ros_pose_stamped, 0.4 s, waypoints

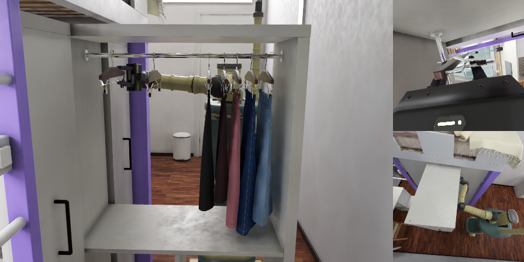R 615 -463 1324, 93 -34 14, 15 2 -99, 49. Camera 1953 -124 1381, -98 -3 -20, -3 100 1
pose: {position: {x: 0.6152, y: -0.4633, z: 1.3238}, orientation: {x: -0.356, y: 0.551, z: -0.604, w: 0.452}}
gripper: {position: 0.0488}

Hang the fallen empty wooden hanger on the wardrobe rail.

pose: {position: {x: 0.6122, y: -0.4637, z: 1.3105}, orientation: {x: -0.355, y: 0.551, z: -0.604, w: 0.452}}
gripper: {position: 0.0400}
